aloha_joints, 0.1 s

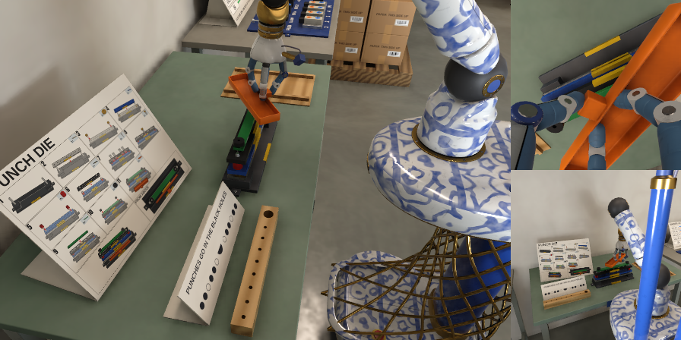R joints -29 37 -57 106 41 56 -79, 508 -95 1010, 7 3 -100, 83 55 7, 33, tips 0 -21 148, 23 14 147, -22 15 148. Torso joints 592. Base. Camera 354 795 1530, 15 -73 -66, -98 -20 0
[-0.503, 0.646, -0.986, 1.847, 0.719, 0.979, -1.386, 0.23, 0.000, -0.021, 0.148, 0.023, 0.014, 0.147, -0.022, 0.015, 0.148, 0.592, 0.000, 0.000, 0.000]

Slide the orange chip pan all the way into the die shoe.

[-0.635, 0.604, -1.084, 1.970, 0.730, 0.933, -1.185, 0.13, 0.000, 0.003, 0.135, 0.012, -0.004, 0.140, -0.013, -0.003, 0.141, 0.592, 0.000, 0.000, 0.000]
